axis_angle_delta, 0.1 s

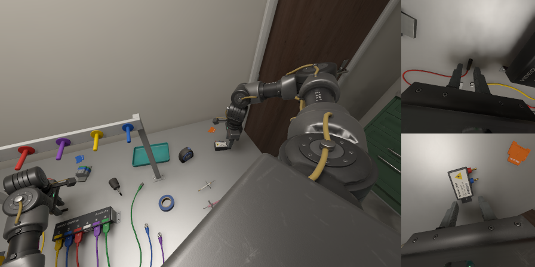R 393 -565 898, 9 -3 -100, 74 -67 8, 46. L 661 159 879, 10 11 -99, -90 43 -4, 27. Base. Head -46 46. Camera 105 -58 1533, 49 -50 -72, -72 -70 0

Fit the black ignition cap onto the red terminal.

right position: -0.2 -0.1 -2.6; rotation: 0.62 0.77 0.12 4.1
left position: 0.2 -0.1 -0.9; rotation: 0.53 0.85 0.00 2.1
base: 0.0 0.0 0.0
